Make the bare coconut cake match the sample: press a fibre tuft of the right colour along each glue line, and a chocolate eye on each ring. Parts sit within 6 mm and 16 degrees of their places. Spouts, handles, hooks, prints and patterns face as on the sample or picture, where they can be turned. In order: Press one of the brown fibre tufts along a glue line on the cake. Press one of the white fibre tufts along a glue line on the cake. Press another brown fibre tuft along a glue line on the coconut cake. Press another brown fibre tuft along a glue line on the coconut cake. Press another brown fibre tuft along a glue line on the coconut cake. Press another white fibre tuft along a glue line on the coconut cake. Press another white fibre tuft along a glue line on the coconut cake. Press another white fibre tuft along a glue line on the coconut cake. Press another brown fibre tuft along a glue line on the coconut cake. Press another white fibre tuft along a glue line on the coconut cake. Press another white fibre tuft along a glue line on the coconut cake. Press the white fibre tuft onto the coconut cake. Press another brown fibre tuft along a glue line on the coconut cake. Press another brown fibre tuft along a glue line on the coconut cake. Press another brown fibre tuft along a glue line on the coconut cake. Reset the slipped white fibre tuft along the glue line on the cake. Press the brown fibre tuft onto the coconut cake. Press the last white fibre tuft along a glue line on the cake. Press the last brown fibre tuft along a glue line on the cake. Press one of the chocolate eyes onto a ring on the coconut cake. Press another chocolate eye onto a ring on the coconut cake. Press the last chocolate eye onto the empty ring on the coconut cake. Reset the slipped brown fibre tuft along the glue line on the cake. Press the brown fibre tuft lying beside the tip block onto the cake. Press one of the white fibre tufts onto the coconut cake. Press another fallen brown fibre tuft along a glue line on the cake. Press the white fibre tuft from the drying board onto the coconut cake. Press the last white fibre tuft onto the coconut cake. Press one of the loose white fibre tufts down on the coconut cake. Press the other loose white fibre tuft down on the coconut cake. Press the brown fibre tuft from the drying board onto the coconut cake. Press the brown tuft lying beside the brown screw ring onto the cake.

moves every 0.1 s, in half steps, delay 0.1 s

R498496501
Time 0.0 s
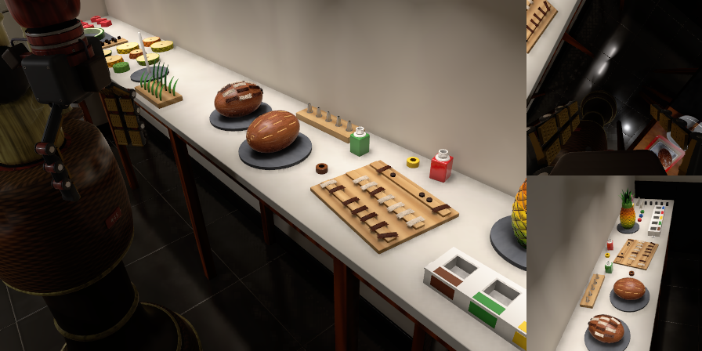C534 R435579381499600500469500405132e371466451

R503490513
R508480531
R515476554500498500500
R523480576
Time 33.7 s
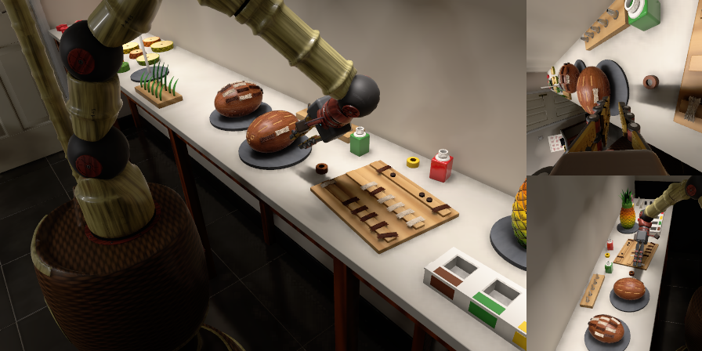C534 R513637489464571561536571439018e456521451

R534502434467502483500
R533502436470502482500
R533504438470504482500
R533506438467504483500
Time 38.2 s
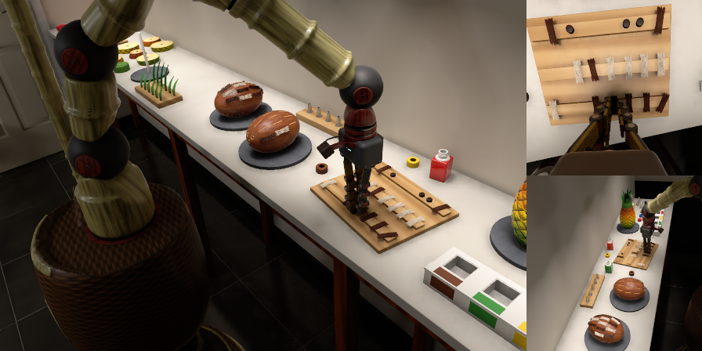C534 R538654444500600500540500408012e454521450

R498488499
R497476503
R492464516503498503500
R485458533508496508500
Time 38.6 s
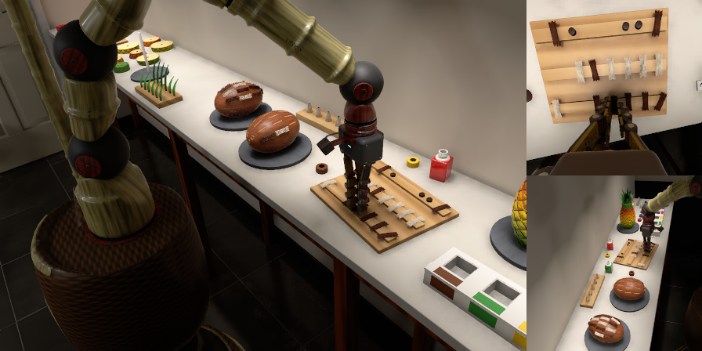C534 R537650445499600501540502409011e452520450

R482458553513494514500
R479464573516490519500
R474470584519488522500
R473474586523490524500
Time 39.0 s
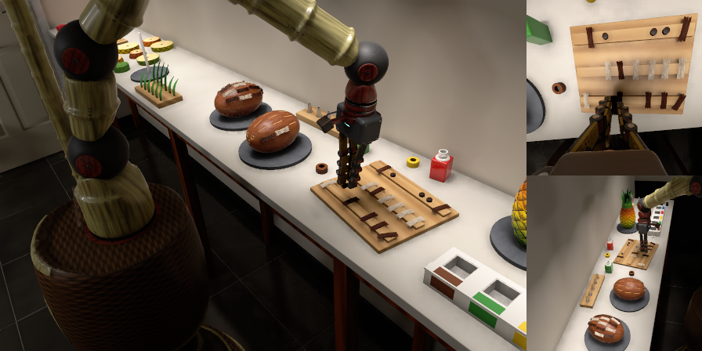C534 R533642459486598512545517412011e453519453

R472478584524490525500
R475482580524488525500
R475484578524488525500
R476486576523488524500
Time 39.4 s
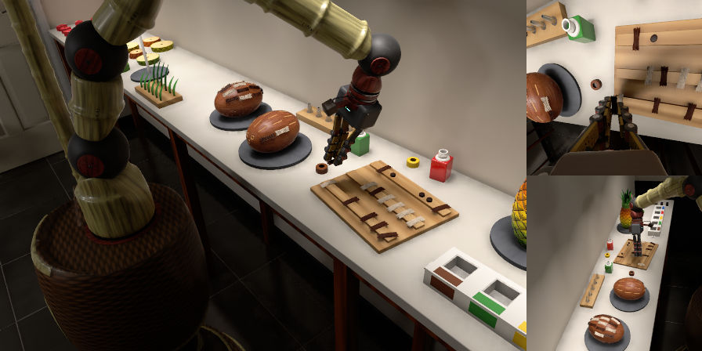C534 R528638476467591526547539421011e460523456

R474488576523488524500
R473490578524488525500
R473490580524490525500
R470492583524490525500
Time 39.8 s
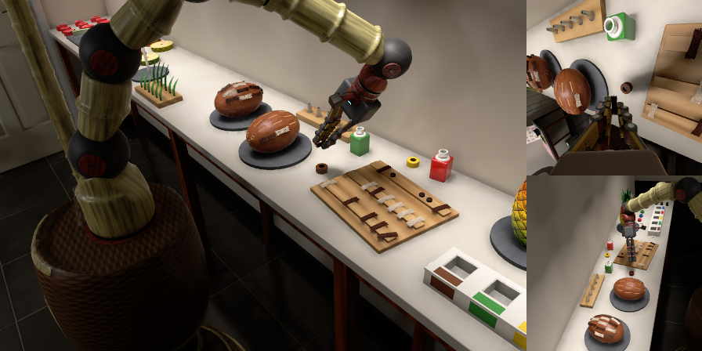C534 R524636493449578536544560433011e468529460

R467494586523488524500
R462496589523488524500
R462498583521492522500
R462502573518494517500
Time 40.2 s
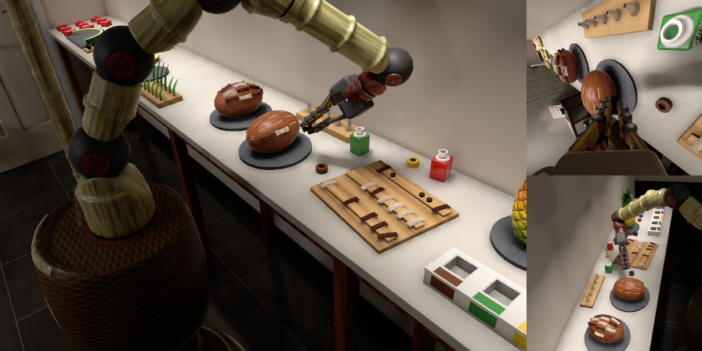C534 R517636512434562542538576447011e475536467

R468504552512494511500
R475506533508496508500
R483504516
R490504506
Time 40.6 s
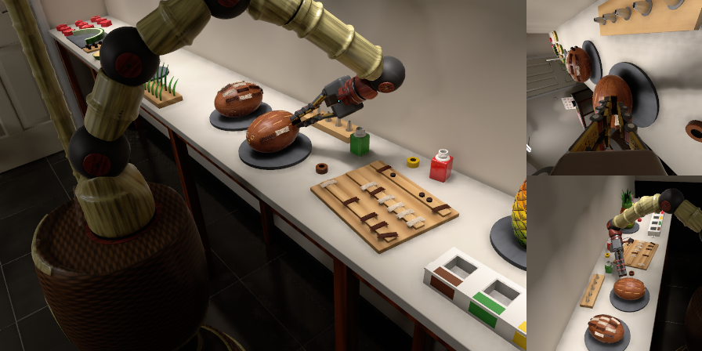C534 R512637520429555544534582454011e476539471

hold
hold
hold
R492502500
R487504503
